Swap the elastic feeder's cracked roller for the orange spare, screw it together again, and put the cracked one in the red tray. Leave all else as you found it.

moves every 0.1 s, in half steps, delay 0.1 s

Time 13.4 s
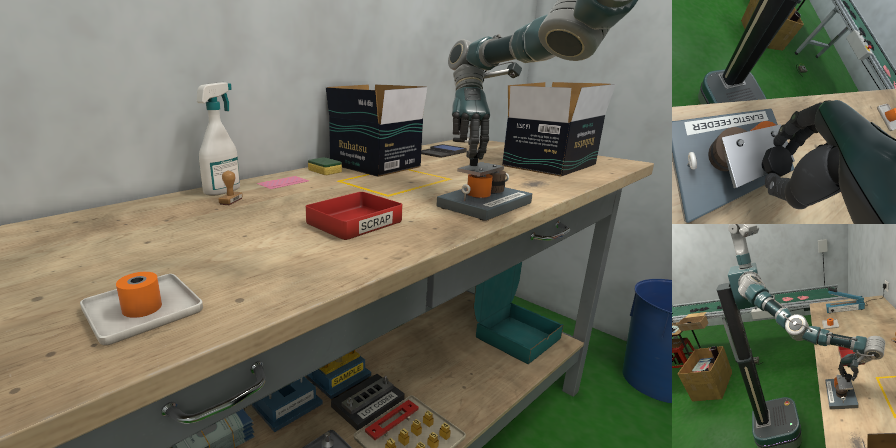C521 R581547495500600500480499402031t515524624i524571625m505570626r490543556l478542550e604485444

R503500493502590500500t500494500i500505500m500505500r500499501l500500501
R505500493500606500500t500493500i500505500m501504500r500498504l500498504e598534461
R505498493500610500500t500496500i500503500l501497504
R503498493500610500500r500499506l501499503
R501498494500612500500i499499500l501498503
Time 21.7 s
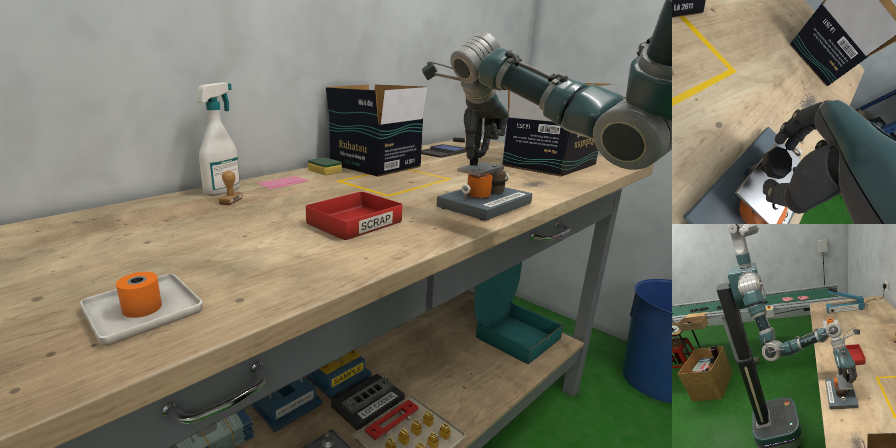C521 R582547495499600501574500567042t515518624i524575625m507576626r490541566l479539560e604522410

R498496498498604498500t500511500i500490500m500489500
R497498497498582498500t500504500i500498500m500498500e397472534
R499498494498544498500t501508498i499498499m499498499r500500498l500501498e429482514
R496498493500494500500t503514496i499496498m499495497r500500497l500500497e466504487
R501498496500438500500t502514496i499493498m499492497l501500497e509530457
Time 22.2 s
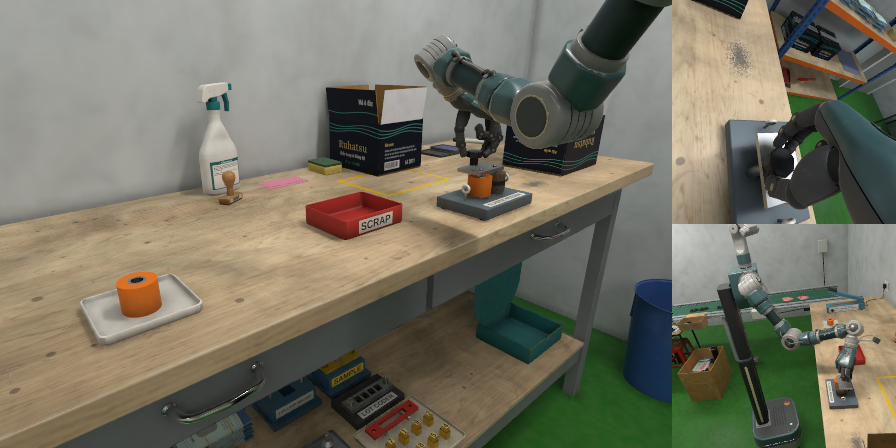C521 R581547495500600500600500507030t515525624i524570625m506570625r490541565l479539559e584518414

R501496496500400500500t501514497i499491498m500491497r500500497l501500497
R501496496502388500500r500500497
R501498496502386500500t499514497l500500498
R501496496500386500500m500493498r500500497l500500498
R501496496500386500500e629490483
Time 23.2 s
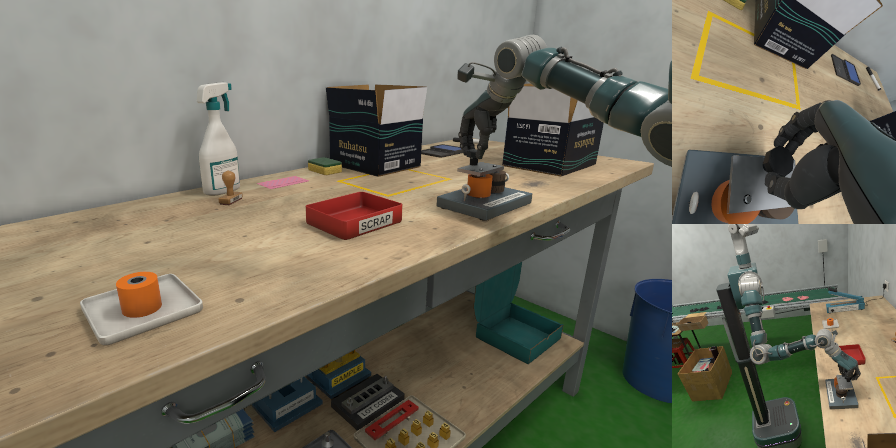C521 R581547495501600500457500590028t516526624i523569625m506569625r490541557l479540552e634516404

R502498498498386502500e540436561
R502496498498388502500
R500496498498386502500
R500496498498386502500
R500496498500386502500
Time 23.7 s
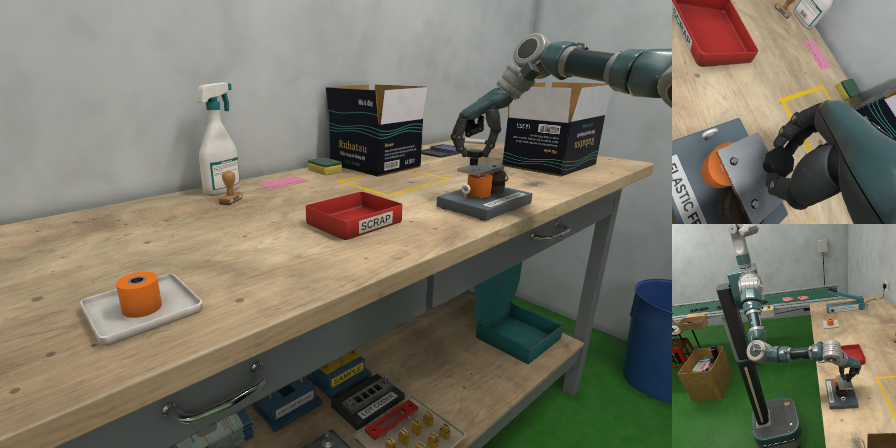C521 R581546495501600500400501509028t515525624i523568625m506569625r490542556l478541551e636501423

R499496496500386502500t498515497r500501500l500501499
R500496498498386500500
R500496498498386500500
R498496498500392500500
R497494497500404500500
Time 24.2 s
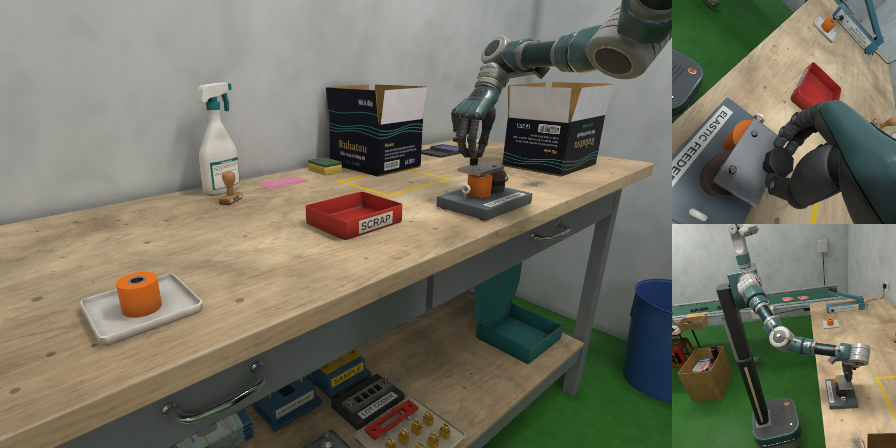C521 R582546495500600501441501419028t515525624i523568625m506568625r490543556l478542551e613488441

R499494496498414500500
R499494496498440500500
R499494496500472500500
Rt497514496i499492498
hold
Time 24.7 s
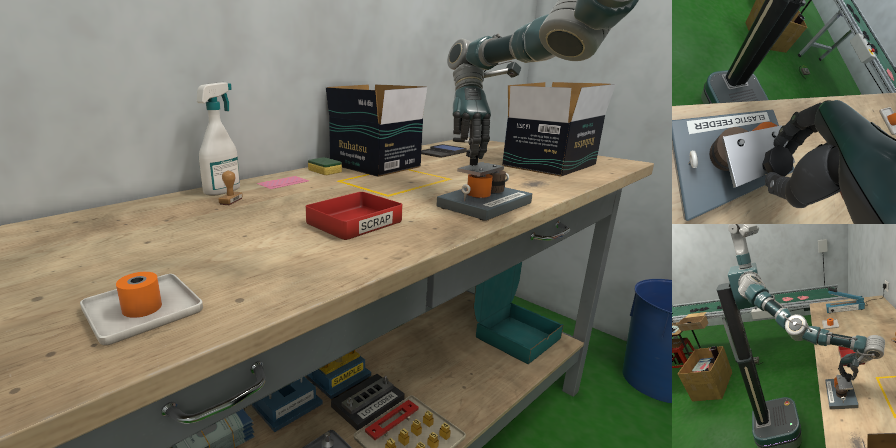C521 R582546495500600500491500400028t516526624i524569625m506569625r490543556l478542551e603484444

R501498494500500500500
hold
hold
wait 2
R497496495500502500500t498507498i500496499m500495498
R497496495500506500500t500501500i500499500m500499500
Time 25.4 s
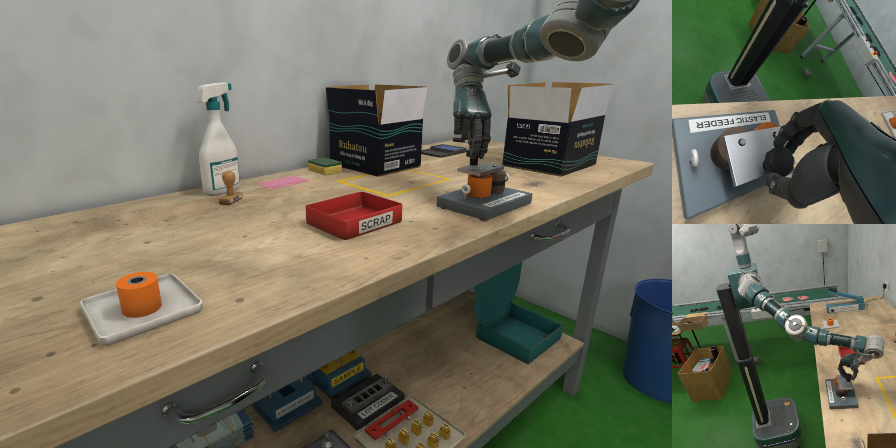C521 R582546495500600500491500400028t515526624i524569625m506569625r490543556l478542551e603484444

R497496495500516500500t500499500i500501500m500501500
R497496495500530500500t500499500i499502500m500502500
R499498494498562500500t499498500i499502500m500502500
R503498493498594500500t500498500i500502500m500503500e573522477
R506498492500608500500t500494500i500504500m500504500r500498502l500499501
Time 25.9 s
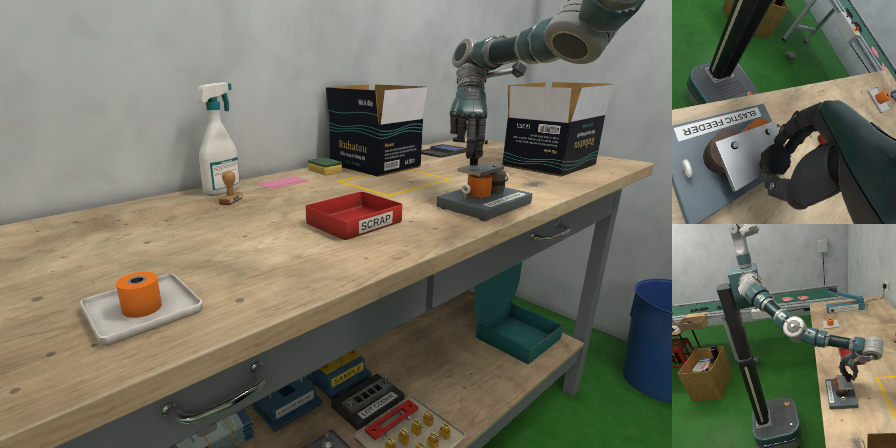C521 R580546495500600500459500409034t515523624i523572625m506572625r490543556l478542551e612488441

R506496492500610500500t500494500i500503500m500503500r500499504l501498505
R504496491498612500500t500496500l500498504
R501498494498612500500t500499500r500499506l501499506
R501498496500612500500l501499504
R501498496500610500500r500499505l501499504
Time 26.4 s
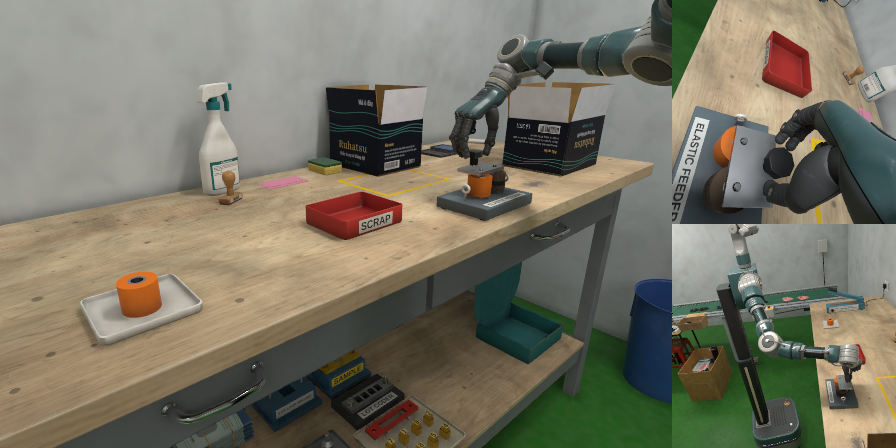C521 R581546495501600500401501486043t515518624i524575625m506575625r490541562l478540557e638496425

R501498496500606502500r500500502l500500502
R501498496500602502500r500500502l500500501e531530440
R499500496500600500500
R499500496500600500500e488546458
R498500498500602498500
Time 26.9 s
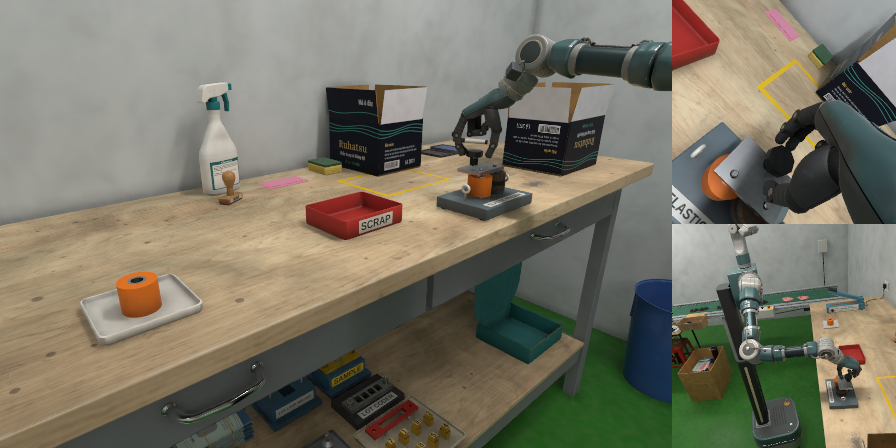C521 R581546494500600499431500573042t515518624i524575625m506575625r490540566l478539559e646505409

R498500498500606498500
R496498499502610498500
R498500498500610498500
R498500498500610498500
R497500497498610498500
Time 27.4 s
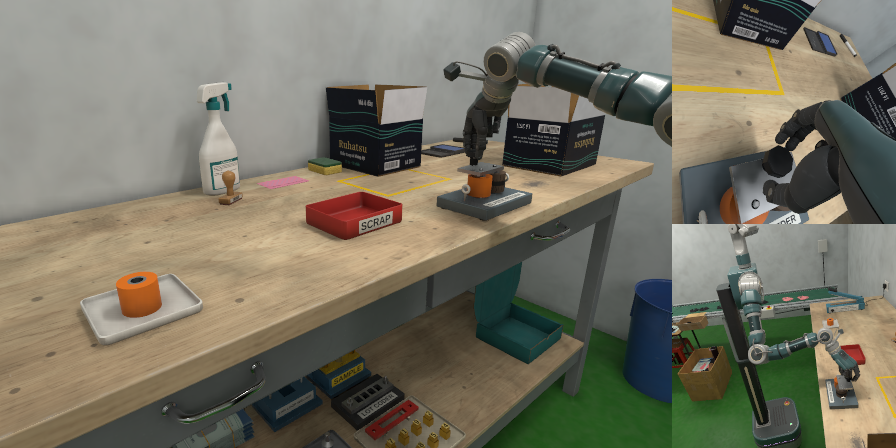C521 R582546495499600500522500597042t515518624i524575625m506575625r490540566l478539559e624520406

R497500497497610497500
R497500497497610497500t500501500
R497498497498608498500t500506500i500494500m500494500
R500496498500606498500t500511500i500489500m500489500e381472543
R499498496498584498500t500504500i500498500m500498500r500500499e388472529
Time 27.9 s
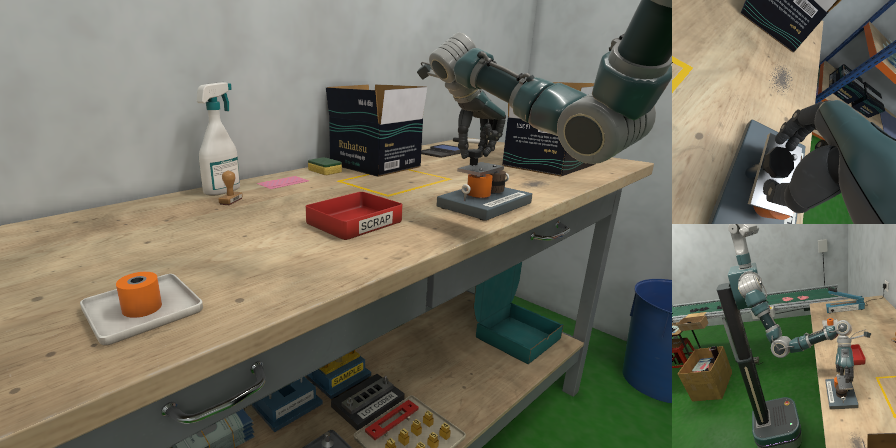C521 R582546495499600501594501533036t515521624i524572625m506572625r490540566l478539559e593519415

R496498493498542498500t501509498i500498499m500498499r500500497l501500498e425482513
R496500493498488498500t503515496i499496498m500495497e467506483
R501498496500432498500i499493498m500491497r500500497l501500497e510532455
R501498496500400500500t501514497i499491498m500490497r500500497
R501498496500388500500r500500497l501500497
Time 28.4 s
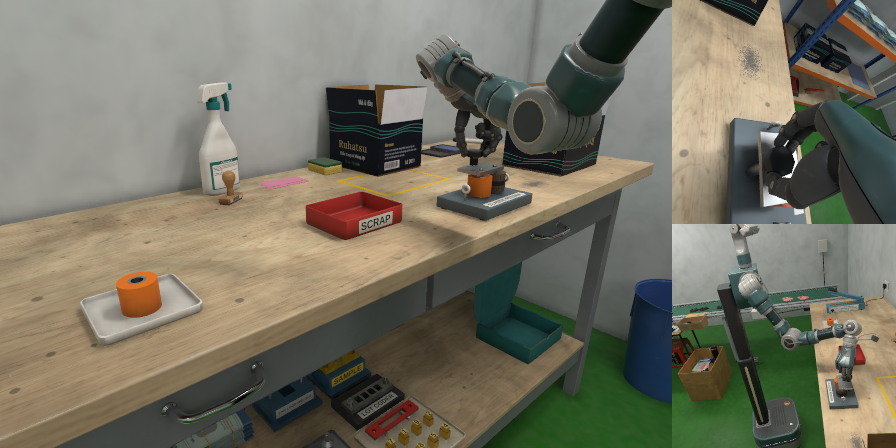C521 R581547495500600500593500537029t516526624i523569625m506569625r490540563l479539557e588523407

R499498496500386500500m499492498r500500497
R499498496502386500500t499515496i499493499r500500497l500500498e616510468
R501498496502386502500r500501497l500500498e634490484
R501498496500386502500
R501498496498386502500
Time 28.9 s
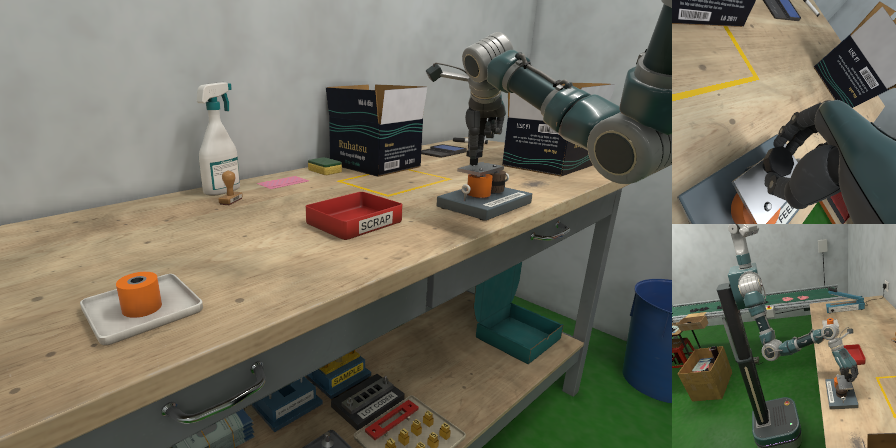C521 R581546495501600500516500599028t516526624i524569625m506569625r490540558l479539553e619524400

R501498496500388502500t498514496i499492498r500501498l500501499
R501498496500388502500
R501498496498386502500
R502498498498386502500t498514496r499502499l500501499e535436564
R502498498498388502500
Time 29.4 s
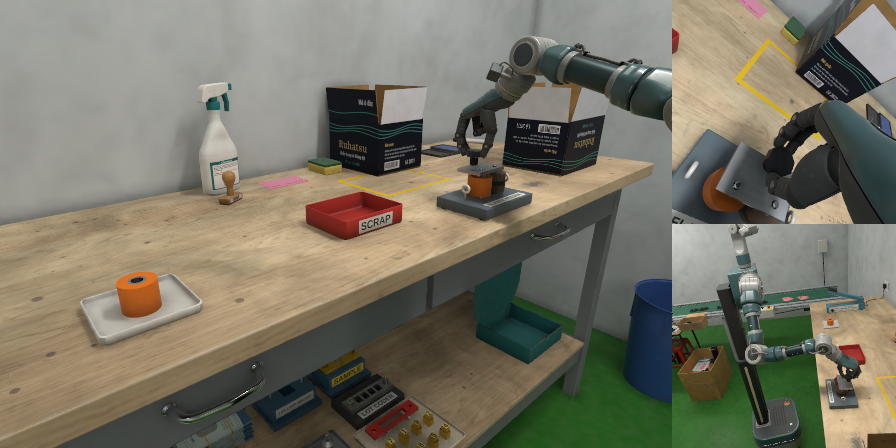C521 R581546495501600500423501564028t515526624i523569625m505569625r490541556l479540552e639509411

R500498498500388502500
R500498498500386502500
R500496498498386502500
R500496498498386500500
R498498498498386500500
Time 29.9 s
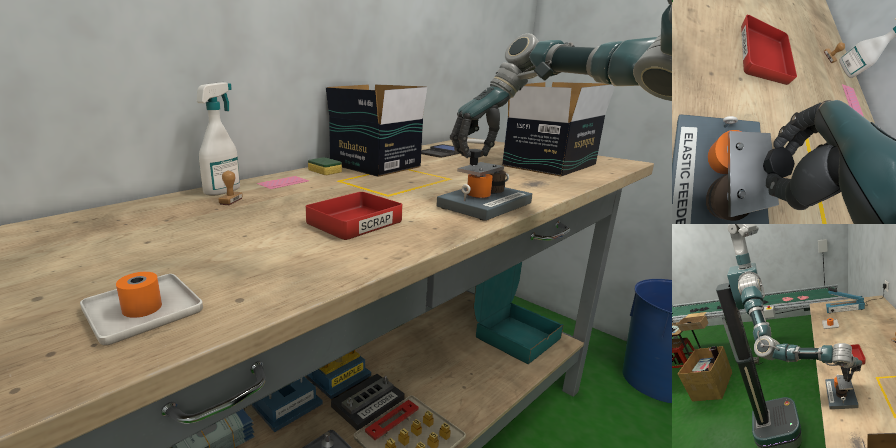C521 R582546495500600501406501467028t515525624i523568625m505568625r490543556l478541551e628495432

R498496498500386500500
R498494498500392500500
R498494498498406500500
R497494497498416500500t497515496m501493497l500501500
R499494496500442500500
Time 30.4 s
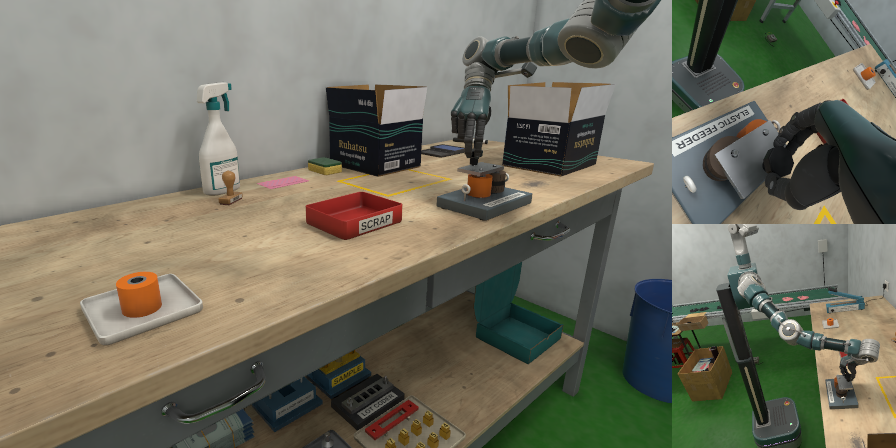C521 R582546495500600500472500404028t516525624i524568625m506568625r490543556l478541551e605485444

R499494496500474500500
hold
hold
R501498494500500500500
hold
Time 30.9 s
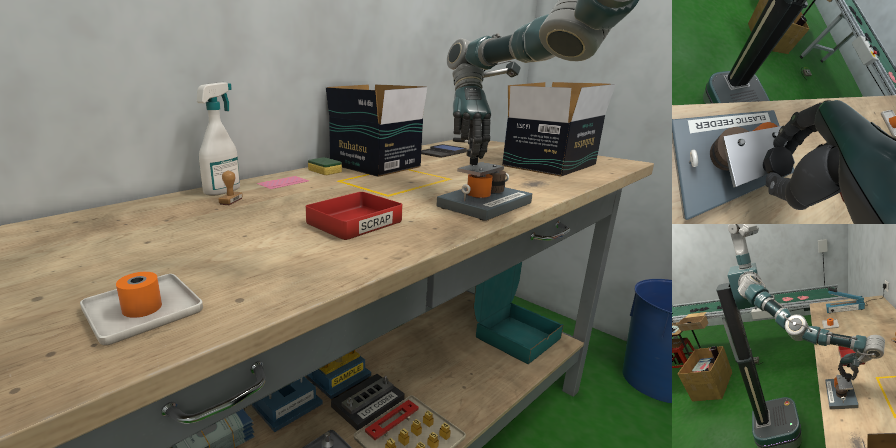C521 R582546495500600500491500400028t515526624i524569625m507569625r490543556l478542551e603485444

hold
hold
R497496495500502500500t497510498i499494499m500494498
R497494495500506500500t499504500i500498500m500498500
R497494495500516500500t500499500i500501500m500501500
R497496497498532500500t500499500i500501500m500501500
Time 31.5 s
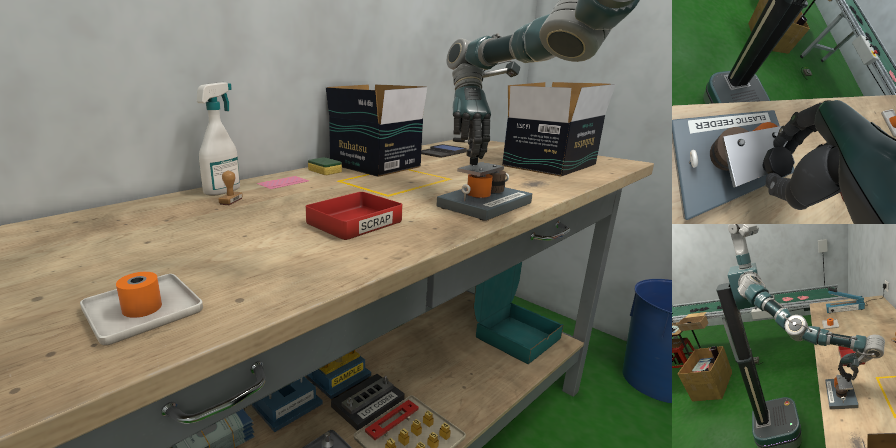C521 R582546495500600501489501401030t515525624i524569625m507570625r490543556l478542551e604485444

R499498494498564500500t500498500i500502500m500502500e539504493
R503498493500592500500t500498500i499501500m500502500
R506496492500606500500t500496500i499503500m500504500
R506496492500612500500
R505496493498612500500
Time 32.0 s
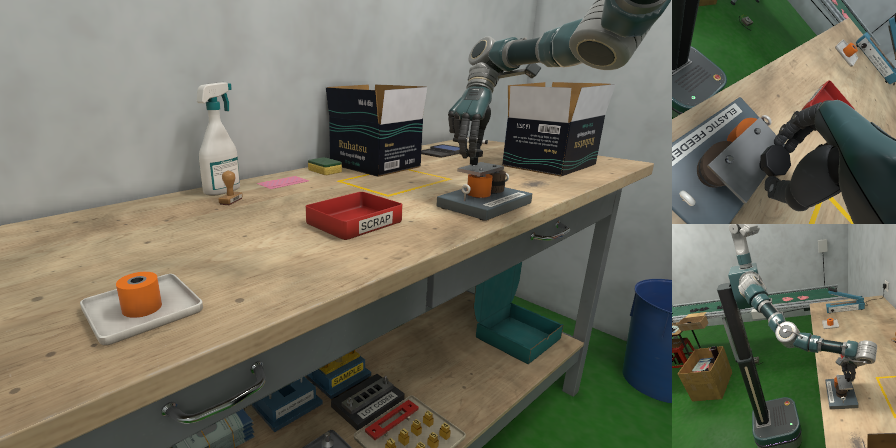C521 R581546495501600500427501432038t515521624i523573625m507574625r490543556l478542551e624491436

R503496493498612502500i500501500r500498504l501498502
R501496496500612502500t500499500i500501500r500499503l500499503e584530426
R501498496500612500500m499501500r500498507l501498505
R501498496500608500500l500500504e550532429
R499498496500606500500r500500504e518550432
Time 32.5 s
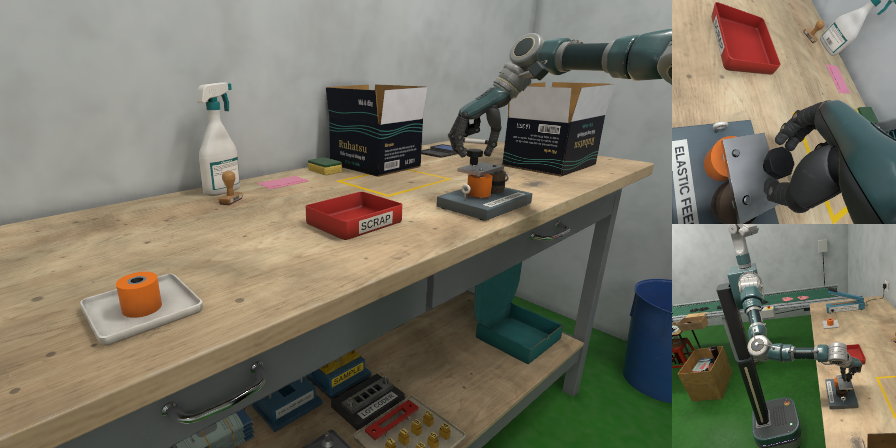C521 R581546495501600500403501526041t515519624i523575626m507575625r490541561l478540555e645498418

R499498496500604500500r500500502l500500502e492560438
R500498498500604500500r500500502
R500500498500606498500e453560463
R498500498500608498500r500500502l501500501
R498500498502610498500
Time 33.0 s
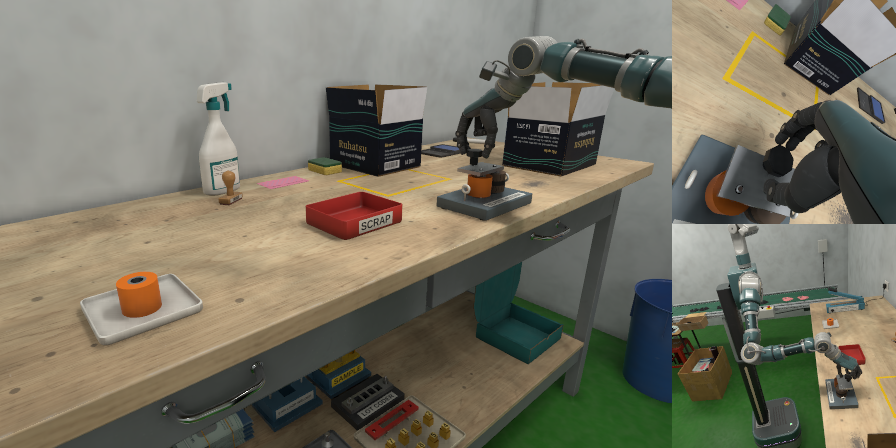C521 R582546495499600499467500594041t515519624i523575626m506576625r490541565l478540558e636514405

R498500498500610498500l501500501
R497500497500610498500l500499501
R498500498497610497500
R498500498497610497500e384504539
R497498497497610497500t500501500i500498500m500499500
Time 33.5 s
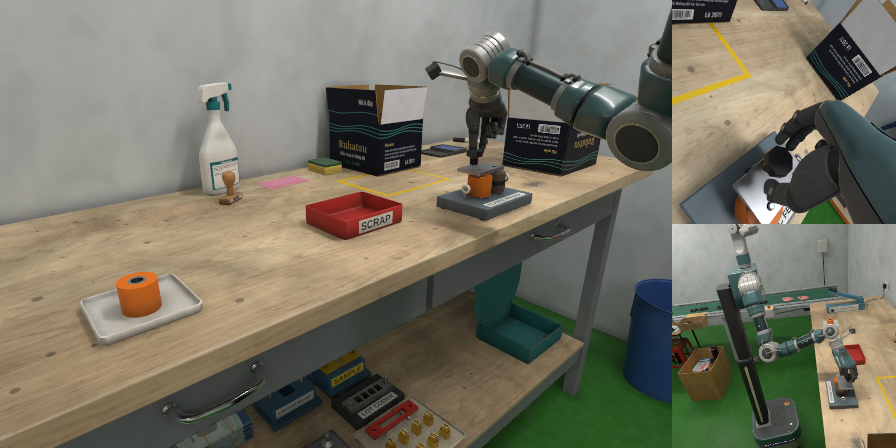C521 R582546495499600500562501579041t515519624i523575626m506576625r490541566l478539559e608523408

R497498497497608497500t500507500i500492500m500493500
R499496496500604498500t500510500i500495500m500489500
R499496496500576498500t500504500i500494500m500495500e409470531
R499498494498536498500t501500500i500499500m501500500e439482512
R497498495498480500500t503507498i500496499m500497498r500500499l501500499e471508480
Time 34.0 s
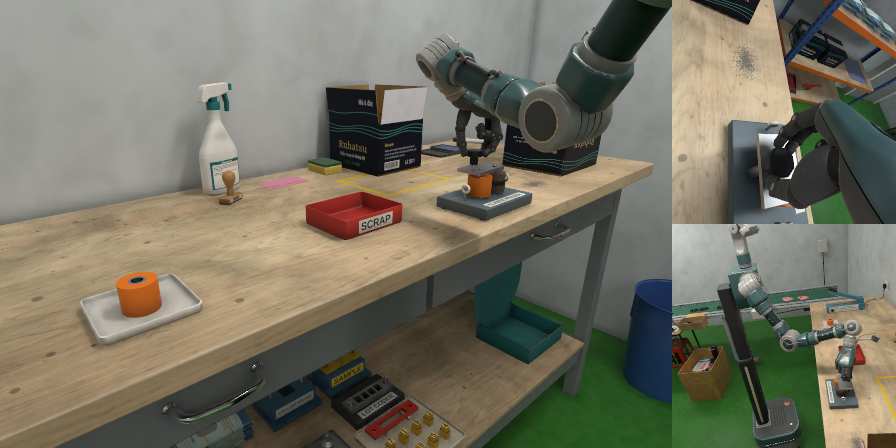C521 R581546495500600501600500507031t513523625i523569626m506570626r490541566l478539560e584517415

R499498496500428500500t503513497i499493498m500493497r500500497l501500497e516534451
R501498494502398500500t502517496i499491498m499491497
R499496496502388500500t500513497i499492498m500493498r500500497l501501497
R499498496500386500500t499511497i499493498m500495498r500500497l501501497
R499498496500386500500t499512497i499492498m500494498
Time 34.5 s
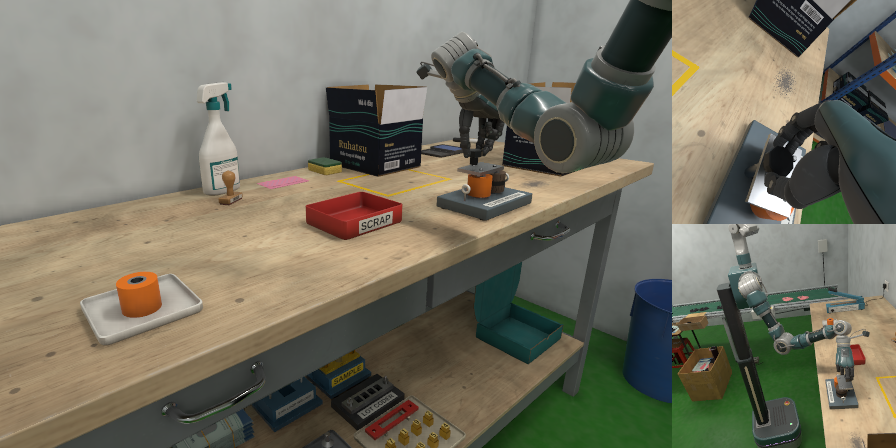C521 R581546495500600500569500572028t516525624i524569626m506569625r490540563l479539556e599526402

R501496496502386500500t499514496m500493498r500500497l500500498e632490487
R501496496500386502500t499515496i499491498l500500498
R501498496500386502500r500501497l500500498
R501498496500386502500r500501497l500501498
R501496496500386502500
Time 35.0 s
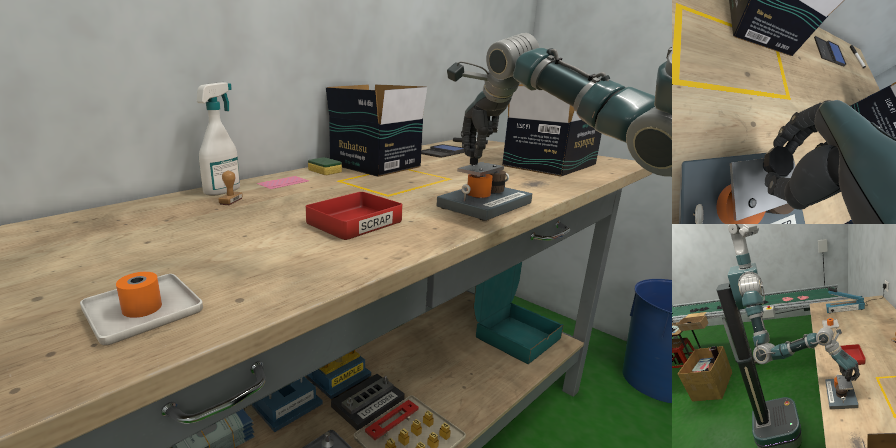C521 R581546495501600500473500596028t516526624i524569625m506569625r490541559l479540552e630519402

R501498496498386502500
R501496496498388502500r500501499l500501499e531438563
R502496498500388502500
R500496498500386502500
R499496496498386502500r499501499
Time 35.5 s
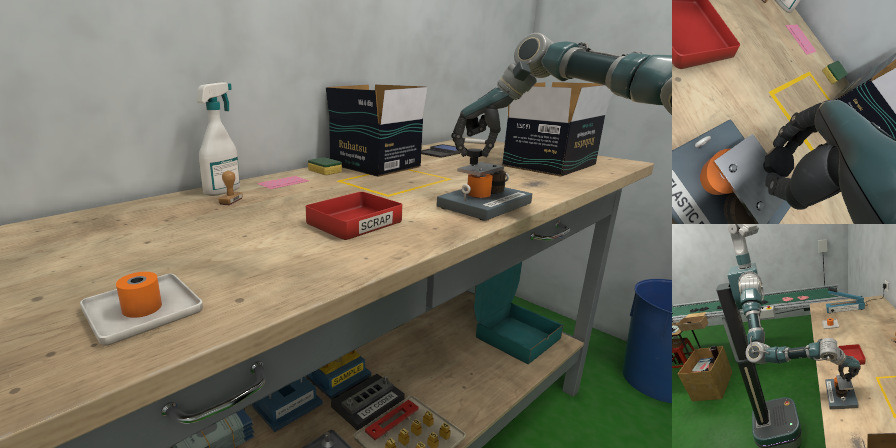C521 R581546495501600500403501525028t515525624i524568625m506569625r490542557l478542551e637503419

R500496498498386502500
R498496498500386502500
R497496497502386502500
R497496497502388500500
R497496497500396500500
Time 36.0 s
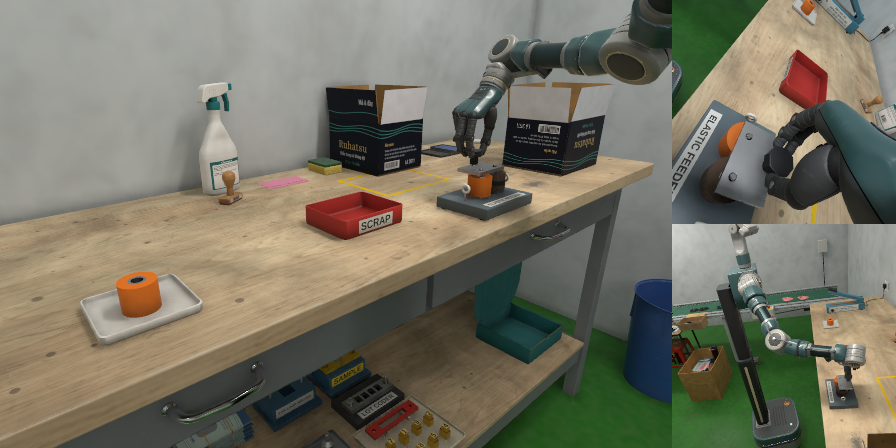C521 R582546495500600500429500429028t516525624i524568625m506568625r489543556l478542551e617490439

R497494497500406500500t498516496i499492498
R497494497500416500500
R499494496502444500500e457476520
hold
Rt497514496
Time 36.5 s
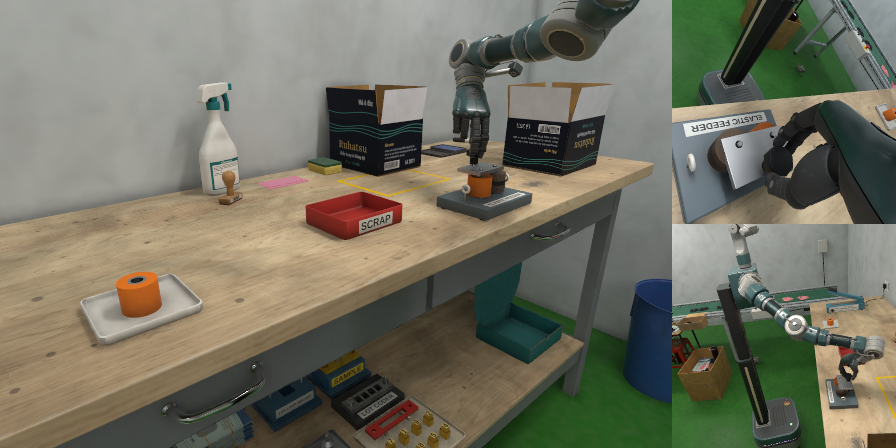C521 R582546495500600500490499400028t516526624i524569626m507569625r489543556l478542551e604484444

R497496495
R501496494500500500500
hold
hold
hold
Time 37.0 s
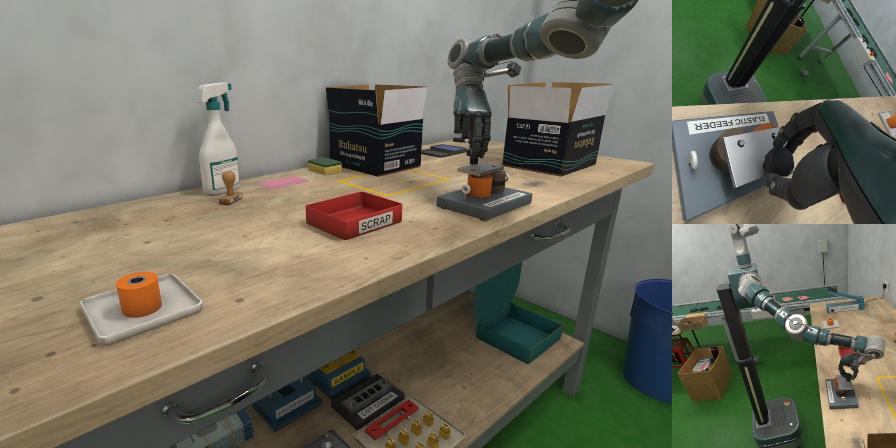C521 R582546495499600499491499400028t514526624i524568626m506569625r489543556l478542551e604483445

hold
R497496495t500506499i500496499m500496499
R495496495502504500500t500499500i500501500m500500501
R497496495502514500500m500501500
R499496494502530500500t499498500i499501500m500502500
R501498494500562500500t500498500i500502500m500502499
R501500494500592500500t500497500i500503500m500503500
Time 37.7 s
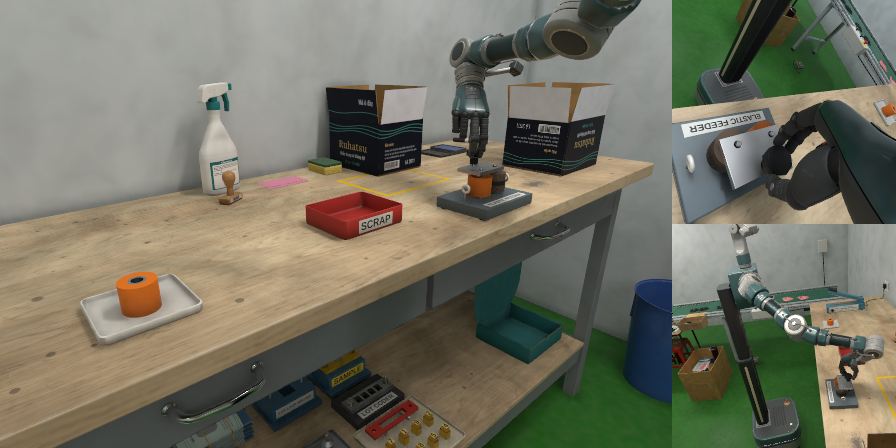C521 R581546495500600500474500403033t514523624i524571626m507571626r489543556l478542551e608485443

R505500493500606500500t500496500i500505500m500504500r500498503l500499501
R506498492500610500500r500498506l501498505e605532450
R505498493500612500500i500502500r500500505l500499504e606526441
R501498494500612500500r500500503l501499506
R501498496500612500500r500500502
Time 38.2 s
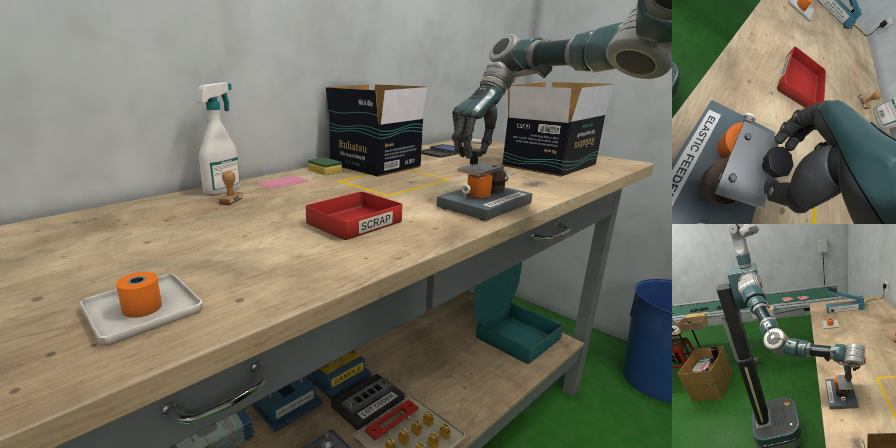C521 R582546495501600500406501467041t514519624i524576626m507576626r490541561l478540555e635493429

R501500496500610502500r500500502l501499504
R501500496500606502500r500500502l500500502e546536430
R499498496500602500500r500500502l500500501e518552432
R499498496500600500500
R499500496502600500500e483552453
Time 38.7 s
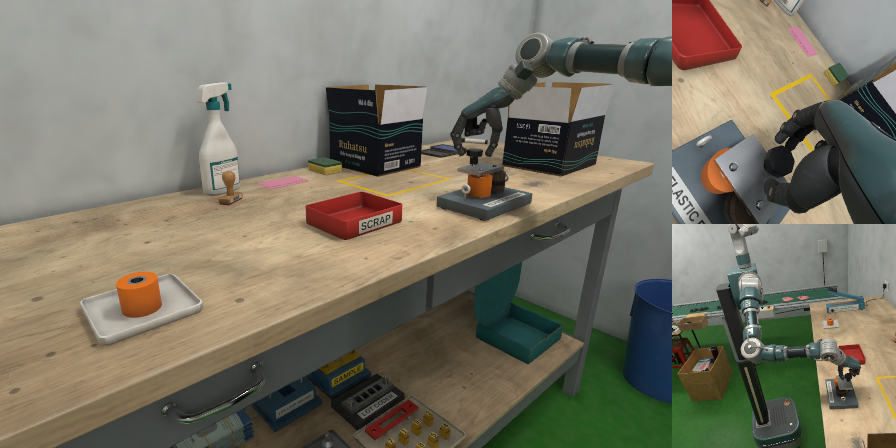C521 R581546495500600499419501559042t514519624i524576626m507576626r490541565l478539559e646503412

R500500498502602498500r500499501
R498500498500606498500
R498500498500608498500
R496500499500610498500
R496500499500610498500
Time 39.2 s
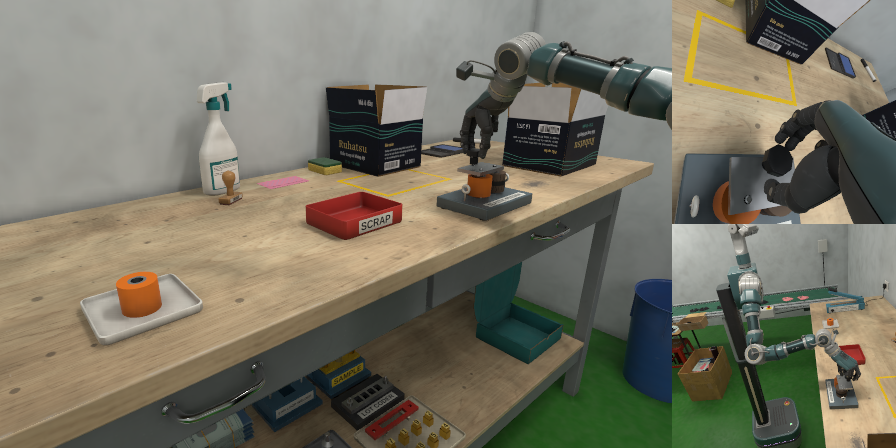C521 R582546495499600500502500600042t514519624i524576626m507576626r490540566l478539559e629518405

R497500497500610498500
R497500497499610496500
R497498497497610497500t501500500i500498499m500498499
R499498496498608498500t501505500i500493499m500493499
R500498498498608498500t501510501i500489500m500489500
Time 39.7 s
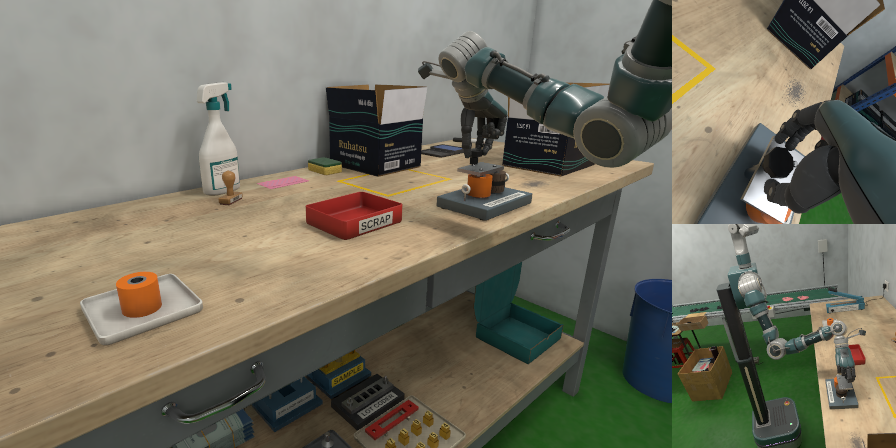C521 R581546495499600501586500551040t515519624i524574625m507574625r490540566l478539559e598521412

R499498496498584498500t501505500i499498500m500498500e392470531
R497496495498542498500t500498500i500499500m499500500e425482511
R496498493500486498500t501506499i500498500m499496499e467508481
R501498496500432498500t501512498i499493499m500491498r500500498l501500498e512532454
R501498494500400500500t502518496i499490498m500489497r500500497l501500497
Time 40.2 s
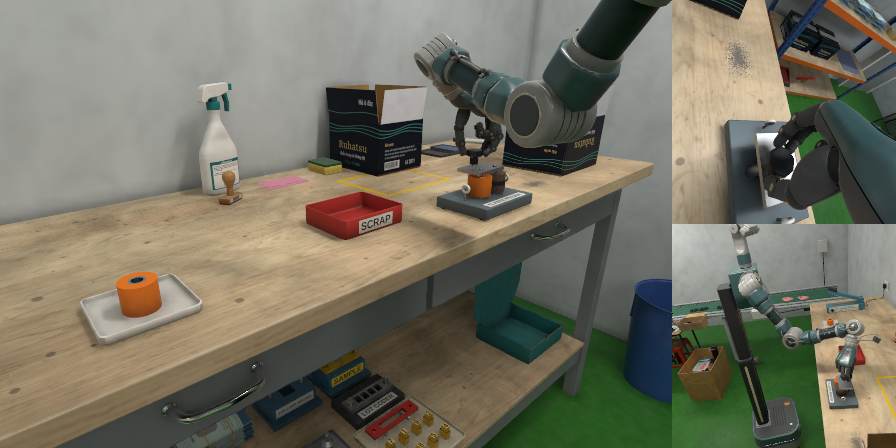C521 R581546495500600500598500518030t515524624i524569626m506569626r490540566l478539559e584521411

R499498496500388500500t501518495
R499498496500386500500r500500497l501500497
R499498496502386500500t499517495r500500497
R499498496502386502500l500500498e631492483
R501498496500386502500r500501497l500500498
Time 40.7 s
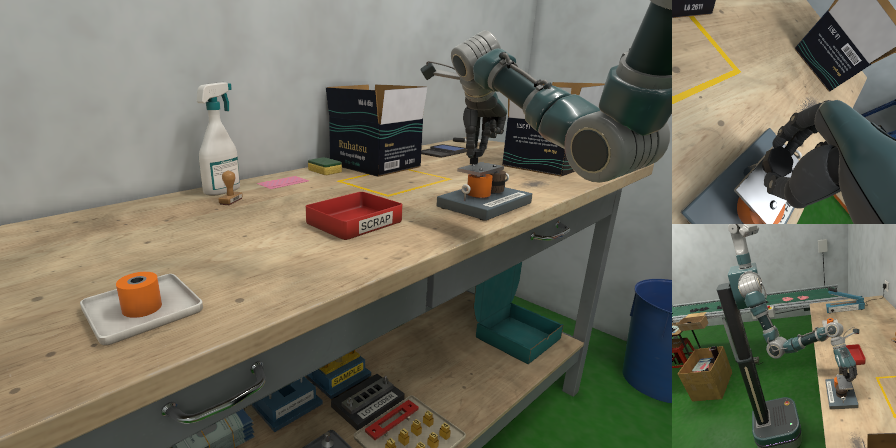C521 R581546495501600500536500593028t517525624i524568626m506568626r490540561l479539555e611526400

R501498496498386502500
R501496496500386502500t498516496r500501497l500501498
R501496496500386502500
R501496496500386502500
R501496496498388502500r500501499l500501499e536440561
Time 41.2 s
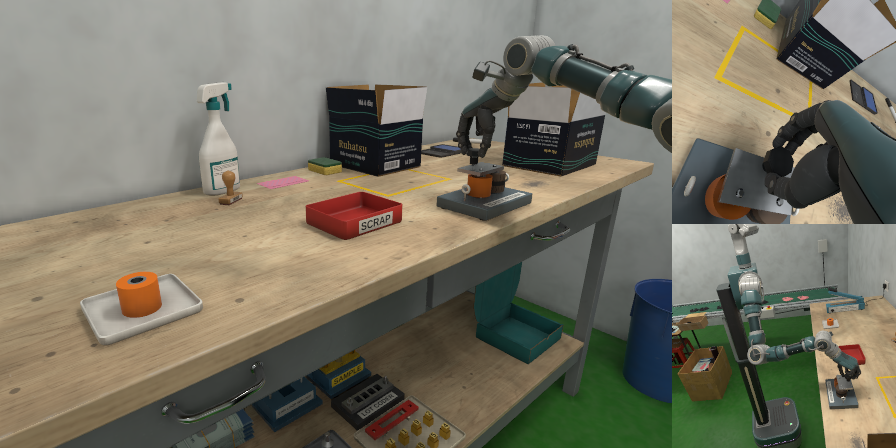C521 R581546495501600500438501578028t516525624i524568626m506568626r490541557l478540552e637513407

R501496496498388502500
R499496496498386502500
R500496498500386502500r500501499l500501499
R500496498500386502500
R500496498500386502500
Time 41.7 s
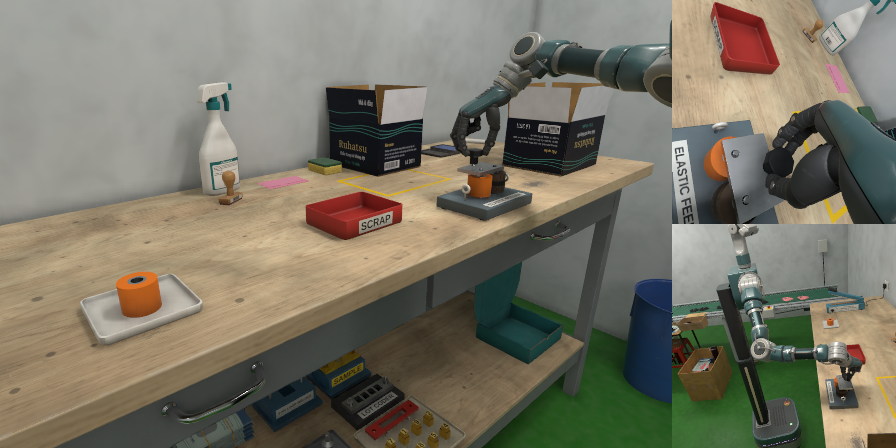C521 R581546495501600500401501486028t515525624i524567626m506568626r490542556l478542551e632498427

R500496498500386500500
R500496498500386500500
R499494496500394500500
R499494496500408500500
R499496496502418500500t501517496
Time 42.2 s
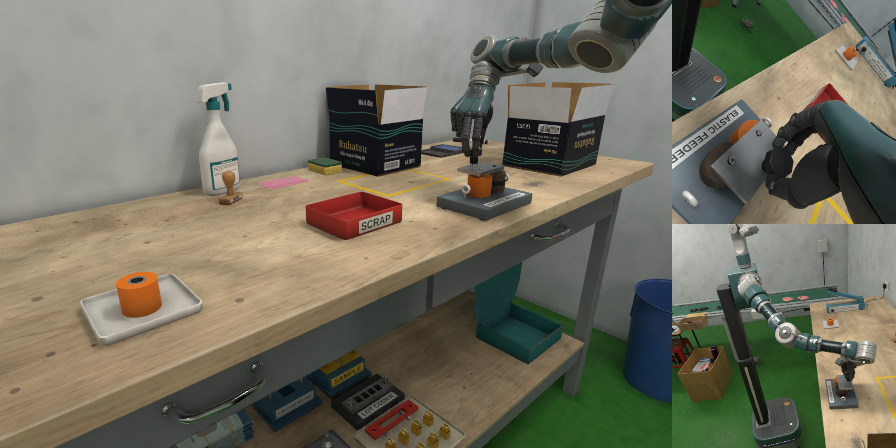C521 R581545495499600500458500409028t515525624i524567625m506568626r490542556l478542551e609486443

R499496494502442500500e455472520
R499496496500472498500
hold
R499498494
hold
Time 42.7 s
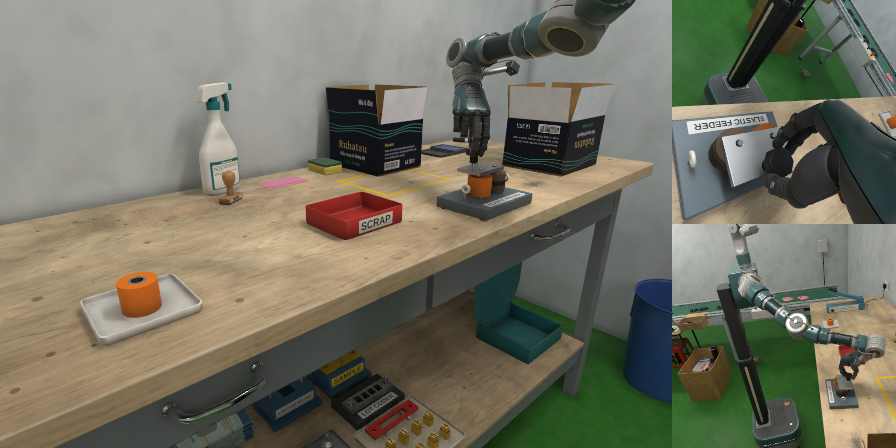C521 R581545495500600499491499400028t515525624i525567626m506568626r490542556l478542551e603483445

hold
R497488495502502500500e507492505
R495472495502506500500e516482507
R487466499500516502500e508480506
R476474501500528502500
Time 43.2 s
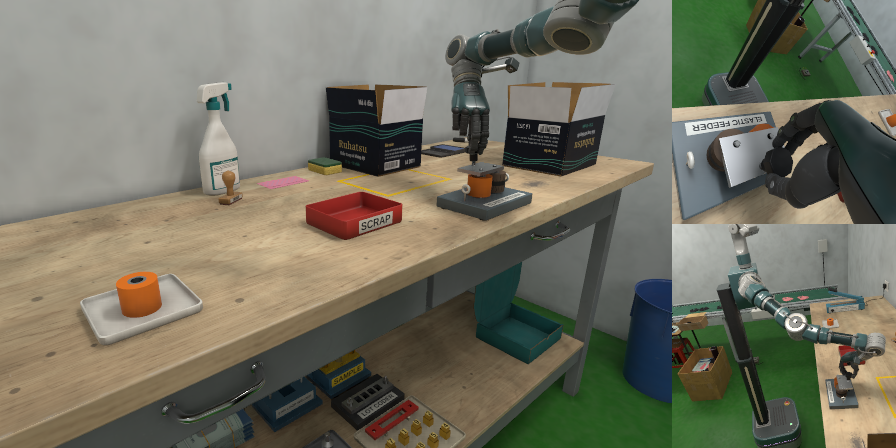C521 R580542495500600500488500401028t515525624i525567626m506568626r490542556l478542551e606480446

R470488503500534500500
R468494505500538500500
R468496505500538500500
R468498503500538500500
R468498503500538500500
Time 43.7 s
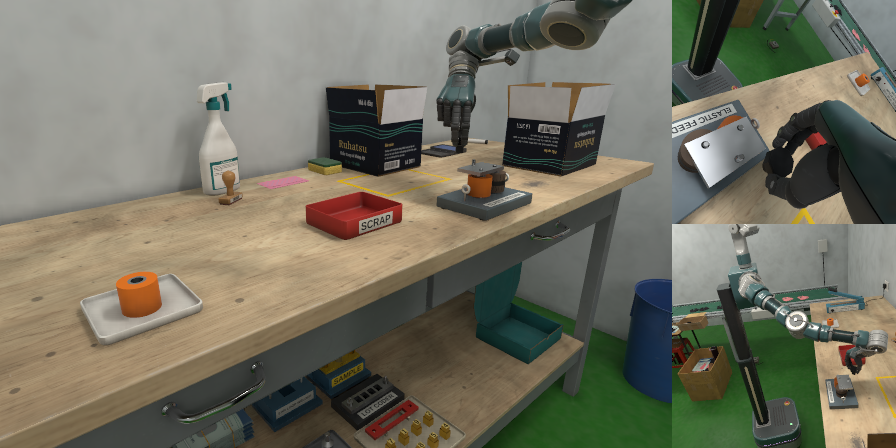C521 R572540498500600499457499410028t515525624i525567626m506568626r490542556l478542551e603481446

R470498503502536500500
R470498503502536500500
R472500502500538500500
R474504502500538502500
R474508502500538502500
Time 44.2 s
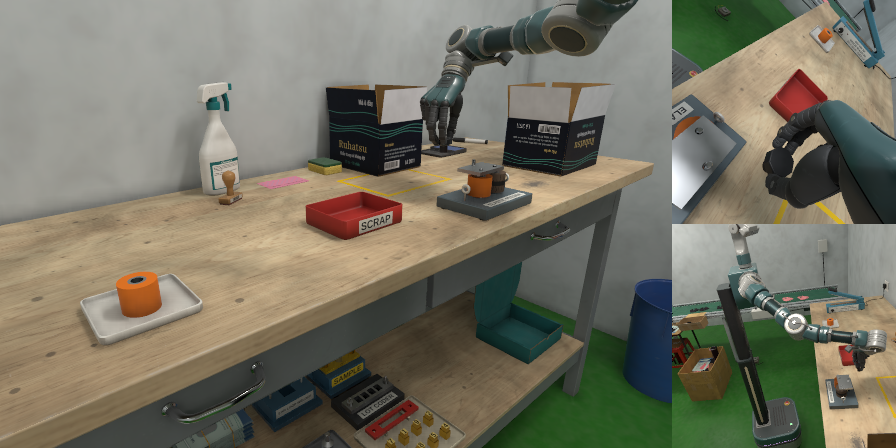C521 R564540500500600499428500430028t515525624i525567626m506568626r490542556l478542551e606484444

R478512501500538500500
R480514501500536500500
R482518500502536500500
R484522500502538502500
R487526499500538502500
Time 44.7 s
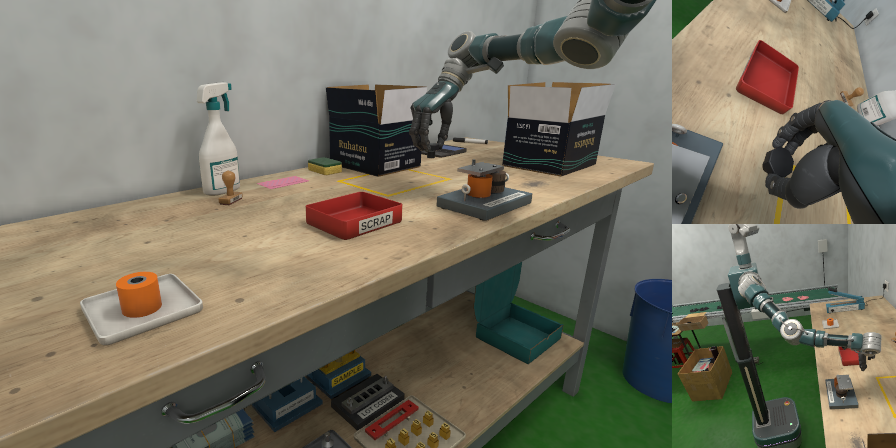C521 R558545502500600500409500458028t515525624i525567626m506568626r490542556l478542551e611490440

R492530500500536500500e517516486
R493536497500536500500e521516485
R497540497502538500500
R499544496500538500500
R501546496500536500500
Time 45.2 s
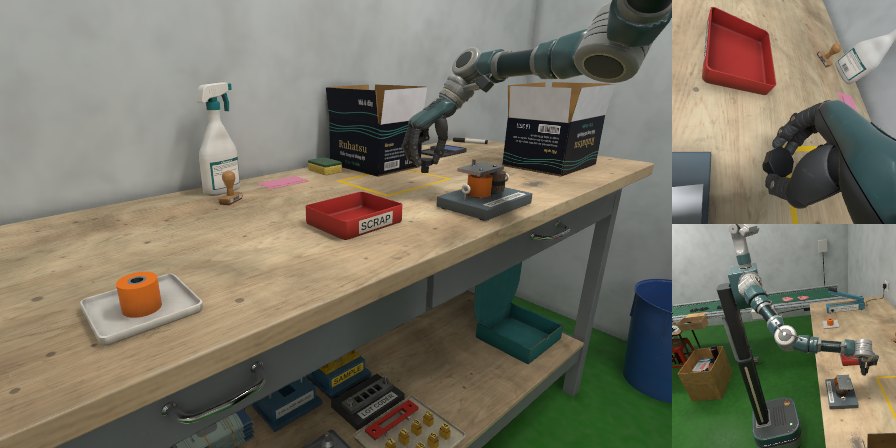C521 R556555503500600500400500492028t515525624i525567626m506568626r490542556l478542551e618495436

R499542494502534502500
R499536494502530500500
R501524496500520500500
Rt502517495
hold
